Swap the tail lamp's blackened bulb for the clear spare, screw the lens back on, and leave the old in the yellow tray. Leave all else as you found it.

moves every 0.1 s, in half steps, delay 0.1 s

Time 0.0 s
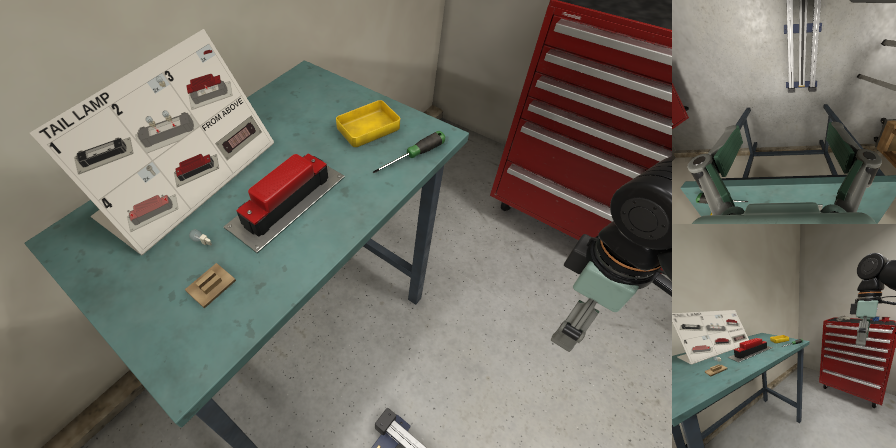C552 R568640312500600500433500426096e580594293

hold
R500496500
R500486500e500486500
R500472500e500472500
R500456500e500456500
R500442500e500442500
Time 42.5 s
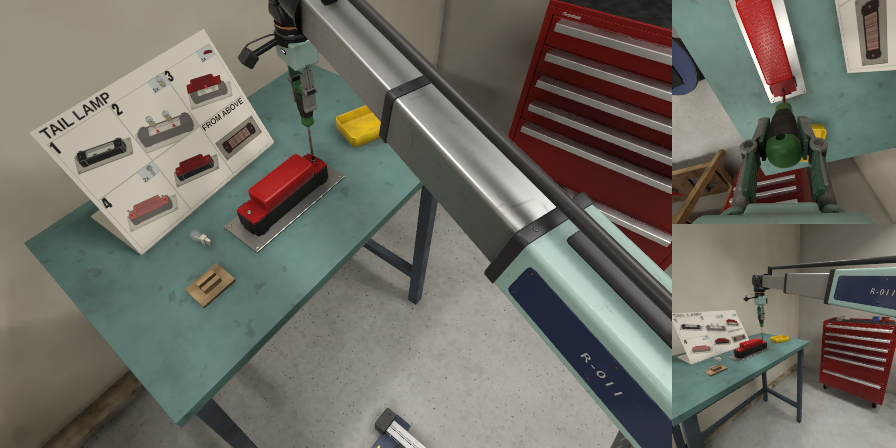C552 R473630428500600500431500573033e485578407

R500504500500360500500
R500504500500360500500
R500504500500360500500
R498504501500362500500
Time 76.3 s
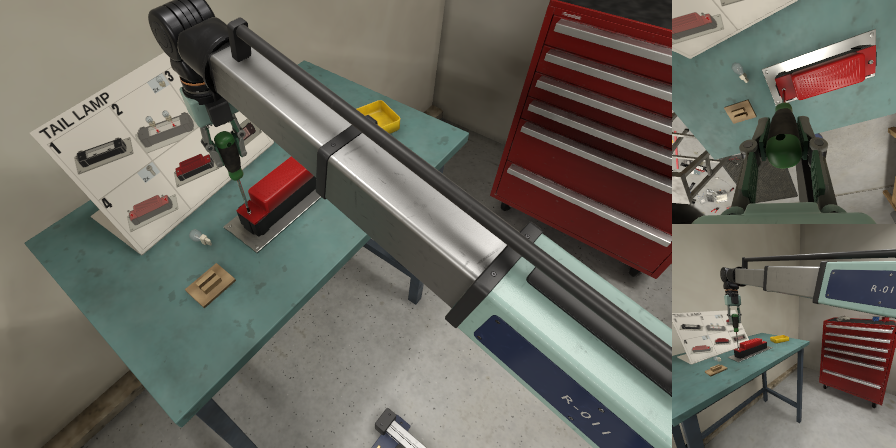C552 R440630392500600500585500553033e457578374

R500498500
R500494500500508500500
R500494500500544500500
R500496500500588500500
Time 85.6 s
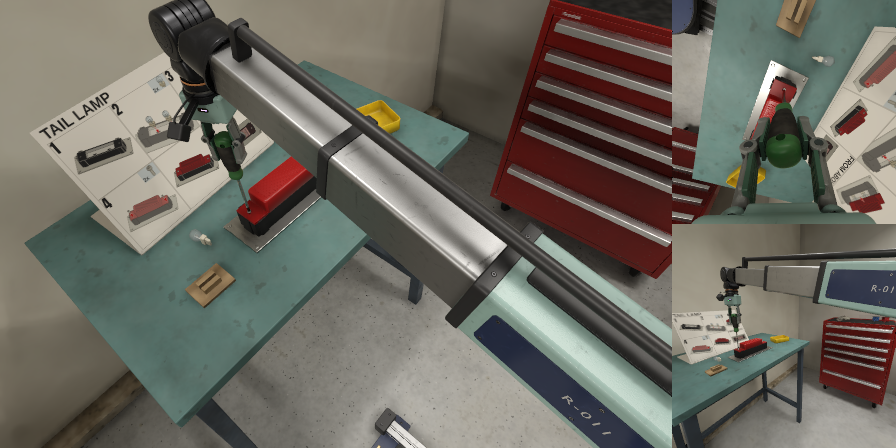C552 R440630391500600501400500507033e458578374

R498504501500360500500
R498504501500360500500
R498504501500360500500
R500504500500360500500
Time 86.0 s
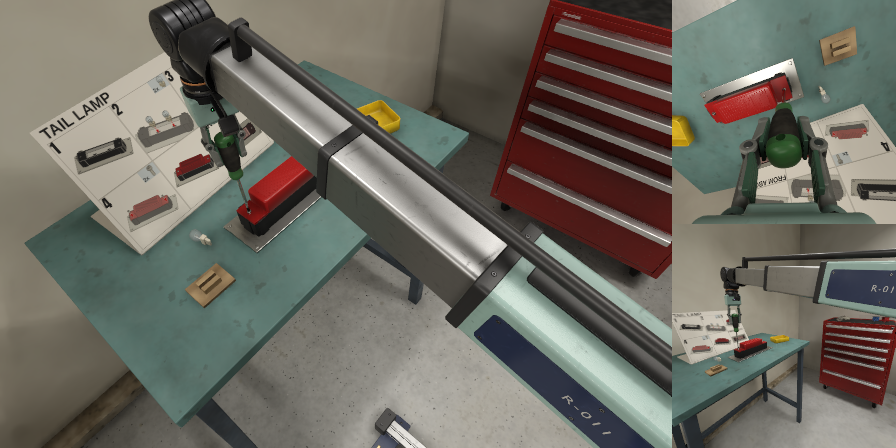C552 R440630392500600500426500432033e458578374

R500504500500362500500
R500504500500362500500
R500504500500362500500
R500504500500360500500
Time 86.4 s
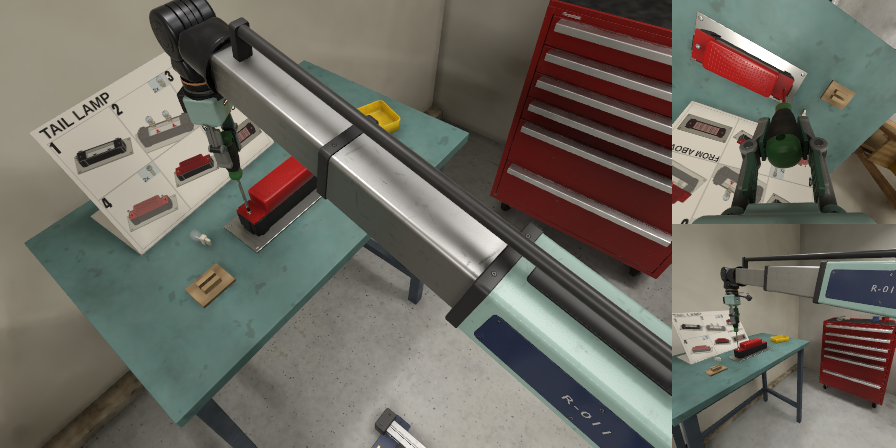C552 R440630392500600500498500400033e458578374

R500504500500360500500
R500504500500360500500
R500504500500362500500
R500504500500362500500
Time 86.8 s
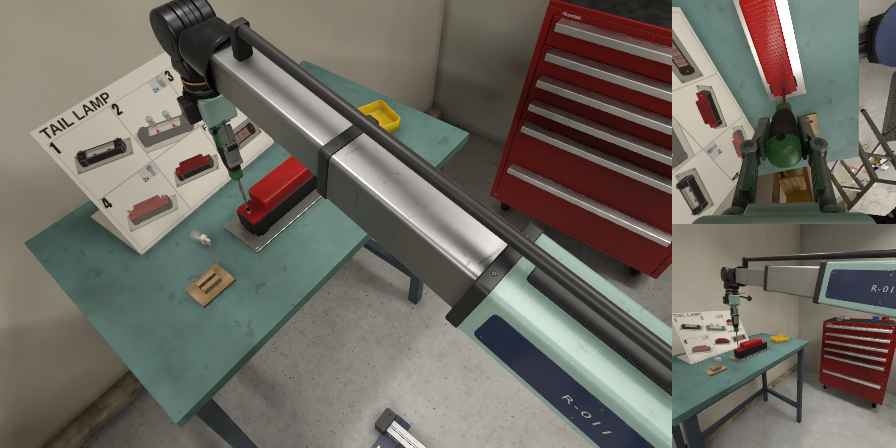C552 R440630392500600500572500430033e458578374

R500504500500362500500
R500504500500360500500
R500504500500360500500
R500504500500368500500
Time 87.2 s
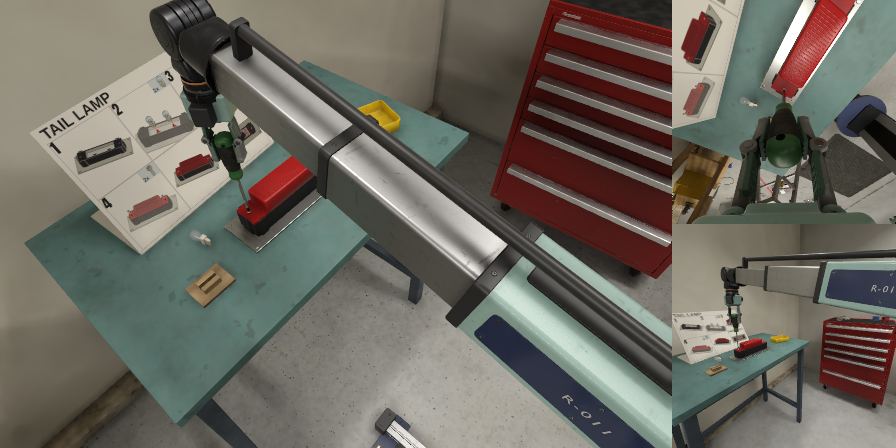C552 R440630392500600500600500504033e458578374

R500504500500406500500
R500504500500450500500
hold
hold
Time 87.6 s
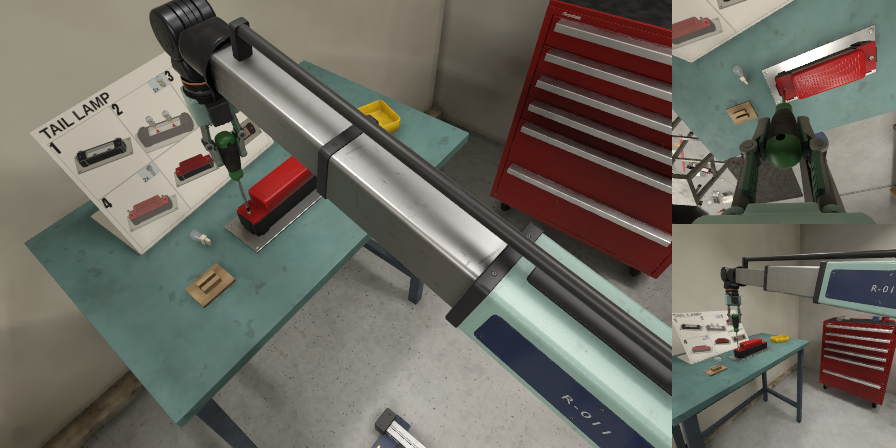C552 R441630392500600500585500552033e458578374

hold
R499488498
R498478489504498502500
R493484457516496513500
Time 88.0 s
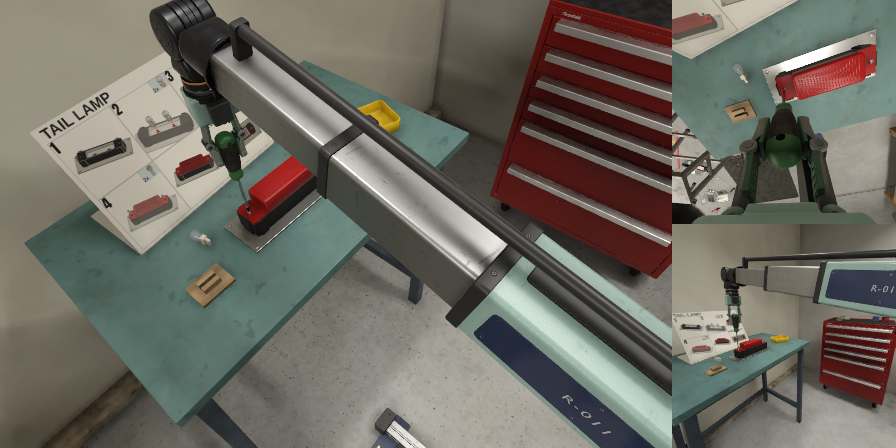C552 R440629392500600500585500553033e458577374

R488504417529496526500
R483522384540494536500
R481530371545494539500
R483536372548494540500
